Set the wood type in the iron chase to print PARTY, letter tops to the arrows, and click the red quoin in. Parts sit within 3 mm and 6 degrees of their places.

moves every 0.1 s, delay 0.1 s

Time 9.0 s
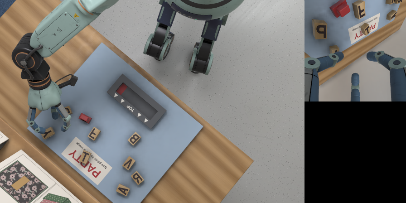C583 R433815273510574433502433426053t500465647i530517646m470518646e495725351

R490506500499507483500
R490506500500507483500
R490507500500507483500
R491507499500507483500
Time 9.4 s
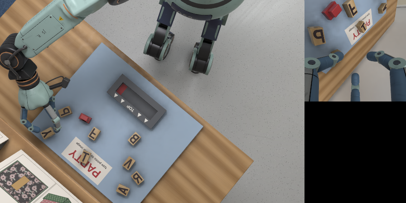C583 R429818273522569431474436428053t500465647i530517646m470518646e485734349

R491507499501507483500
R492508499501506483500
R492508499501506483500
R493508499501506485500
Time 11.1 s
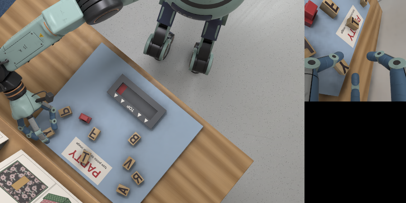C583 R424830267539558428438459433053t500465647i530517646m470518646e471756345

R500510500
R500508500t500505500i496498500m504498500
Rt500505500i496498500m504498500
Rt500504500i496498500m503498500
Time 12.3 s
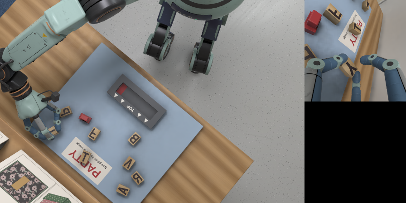C583 R430828268541557429440459432032t500474646i516510644m478516646e474751345

R546488509500493500500
R546491509500493500500
R547493509500493500500
R546495510501493500500
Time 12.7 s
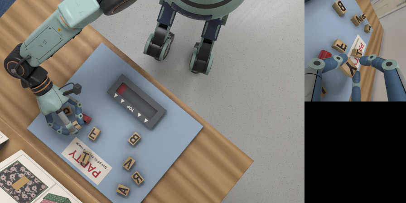C583 R452822272548557433447458426032t500474646i515509643m478516646e487734346

R547497510501493499500m505491497
R547498509500493499500
R548499509500493500500
R546501510501493500500
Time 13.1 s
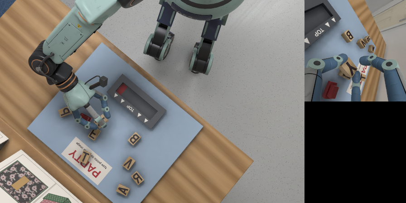C583 R470821276553557438453459422032t500474646i515509643m477515646e494728347

R547502510501493500500
R546504509500493499500
R542506508500493499500
R537508507500494500500
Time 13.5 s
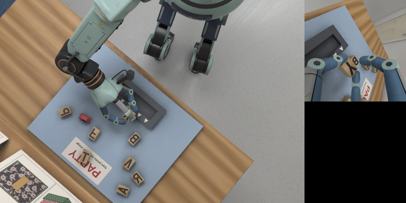C583 R490822280559557443461459418032t500474646i515509643m477515646e503721348

R527510506500496500500
R517511504500497500500
R508507502
Rm505490497
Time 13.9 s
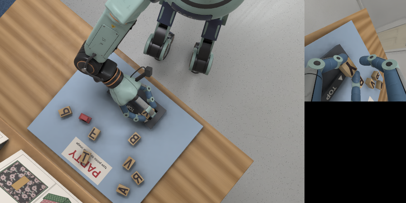C583 R503826283563557447466459415032t500474647i515509643m477515646e506720347

hold
hold
R500504500503501501500
R501509500505501502500
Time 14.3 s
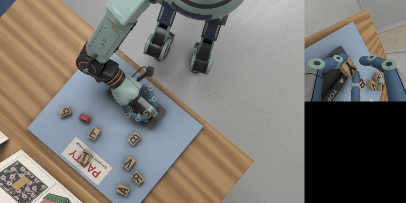C583 R504827283562558447466459415032t500474647i515509643m477514646e506720347

R501509500503501501500
R500507500
R500506500
R501505499
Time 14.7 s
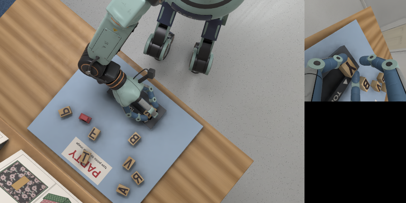C583 R504830283561560449466462414032t500474647i515509643m477514646e506721346

R502504499
R502503499
R502502498
R502501498
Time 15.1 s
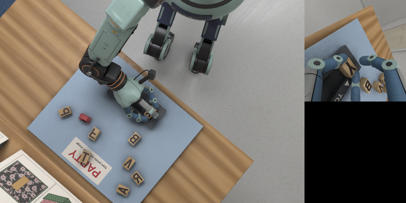C583 R504832283561560449466462414032t500474647i515509643m477515646e505722345

hold
hold
Rt500505498m504494498
Rt500502499m501498499
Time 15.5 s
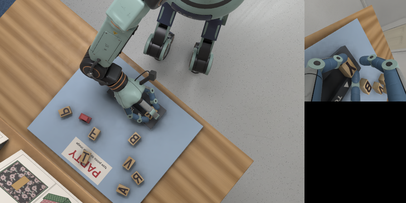C583 R505832282561560449466462414032t500474647i515509643m476514646e505722344

Rt500499500i501501500m499500500
Rt500497500i503502500m497501500
Rt500495500i505503500m496502500
Rt500495500i509505502m496502500
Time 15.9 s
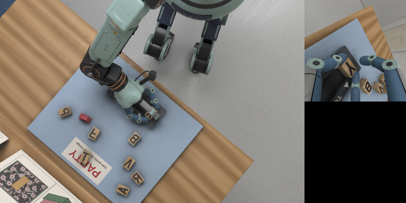C583 R505832282561560449466462414037t500471647i517510643m474516647e505722344

Rt500497500i509504503m498501500
Ri507504502
R500500500t500495500i507503501m497501500
R500496500i505503501m498501500
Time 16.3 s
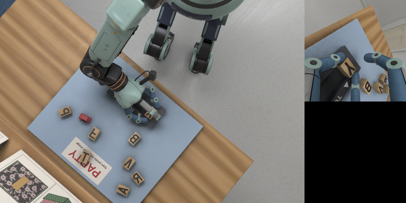C583 R505832282561560449466462414046t500469646i525515646m472517647e505722345

R500492500t500495500
R499489499500503500500t500498500
R496488497500507500500t500501500
R494489496500511500500
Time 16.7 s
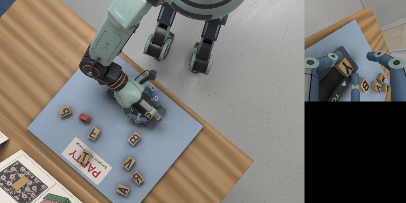C583 R505829282560560448464462415055t500463646i530517647m470518647e507720346

R492491495500513500500
R491493493500516500500
R490494492499518500500
R490495492499518500500
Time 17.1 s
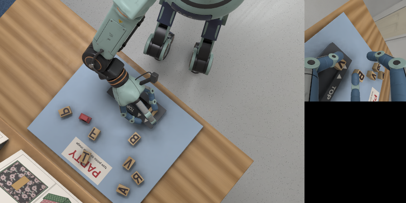C583 R500825279547561436446462425054t500465646i530517647m470518647e512716351

R490496493500518500500
R490497492500519500500
R490498492499519500500
R490498493499518500500
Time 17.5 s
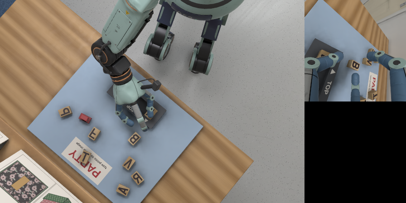C583 R495823275527560425427462443054t500465646i530517647m470518647e516713353

R490498492500518500500
R490498492500518500500
R490498492499518501500
R490499492499518501500
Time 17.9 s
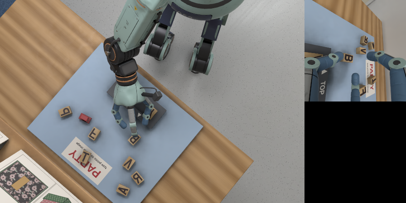C583 R490822272506560420415462465054t500465646i530517647m470518647e521711354

R490499492500519500500
R490499492500519500500
R490499492499518500500
R490499492499518500500
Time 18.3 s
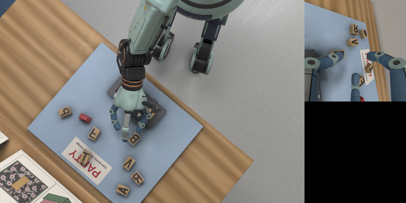C583 R485822268484559421408461489054t500465646i530517647m470518647e524711353

R490499492500519500500
R490499491500519501500
R490500491500519501500
R489500491499519500500
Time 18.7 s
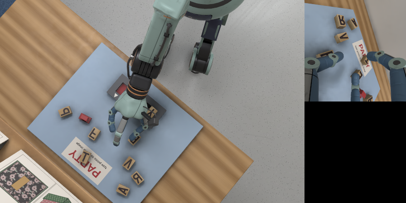C583 R481822265466559427409461511054t500465646i530517647m470518647e526711351

R489501492499519500500
R489500492500519500500
R490500492500519500500
R490501492500519500500
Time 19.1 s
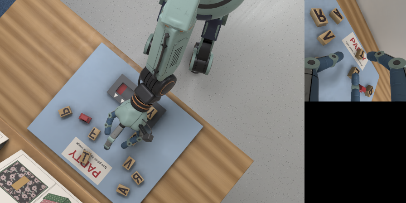C583 R476822262447559439415460536054t500465646i530517647m470518647e527713346

R489502492500519500500
R489502491500519500500
R489501491500519501500
R489501492500519501500
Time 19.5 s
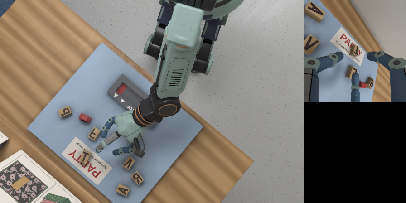C583 R470823258430559459431460560054t500465646i530517647m470518647e528719336

R490502492500519500500
R489502491499519500500
R489502491500518501500
R489502491500518501500
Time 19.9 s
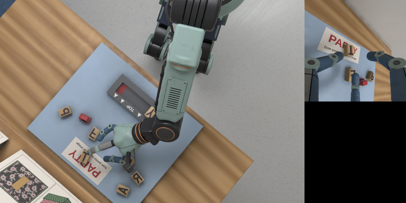C583 R465823255421558479450460577054t500465646i530517647m470518647e528727327

R489502491500519500500
R489502491500518500500
R489502491500518501500
R489503491500518501500
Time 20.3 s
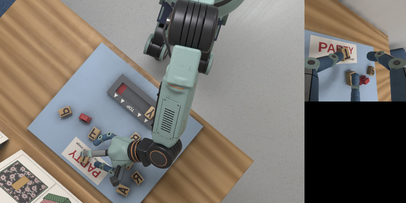C583 R461824252419558499470460586054t500465646i530517647m470518647e526735320

R489503491500518500500
R490504492500517500500
R491504493500515501500
R493505494500511501500
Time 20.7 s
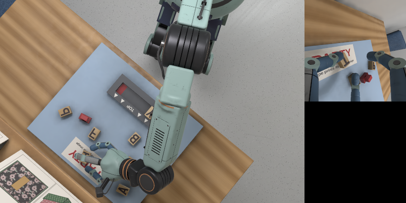C583 R456826249422558524497459591054t500465646i530517647m470518647e523753309

R494505496500508501500
R497503498
R499501499500501500500
hold
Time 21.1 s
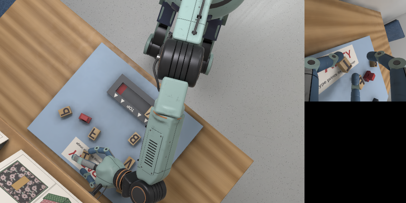C583 R454828247424557532507459591054t500465646i530517647m470518647e521759306

hold
R496506504
R493512507i499500500m500499500
R493514507t500503500i495497499m505497499
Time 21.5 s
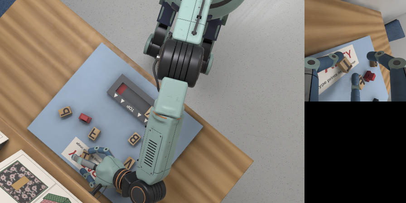C583 R453829248425557532507459591054t500465646i530517647m470518647e520759306

R496513504t500504500i496497500m504497500
R499509502t500504500i496497500m504498500
R500507500t500504500i496498500m504498500
Rt500504500i496498500m504498500
